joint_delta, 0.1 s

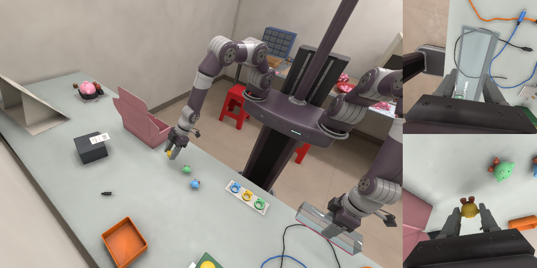R joints 20 41 31 90 -4 -9 3, 510 -351 76, 41 -14 -90, 33 94 0, 43. L joints 18 30 24 98 0 28 -107, 429 304 152, 0 0 -100, 100 2 0, 58. Torso joints 772. Base. Camera 941 71 739, -64 -40 -66, -60 79 12

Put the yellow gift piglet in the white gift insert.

R458450497537532553499497 L500501500499500500500490 B500500500
